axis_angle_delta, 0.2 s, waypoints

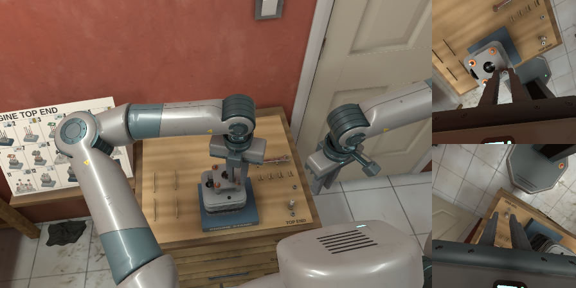R 384 -148 228, -1 0 -100, -37 93 0, 27. L 437 71 240, 0 0 -100, -35 -94 0, 22. Base. Camera -5 151 1017, 59 -4 -81, -12 -99 -4

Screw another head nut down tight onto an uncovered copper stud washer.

right position: 3.7 0.2 -5.2; rotation: 0.01 -0.01 1.00 32.0
left position: 1.9 3.3 2.6; rotation: 0.05 -0.05 1.00 6.5
base: 0.0 0.0 0.0
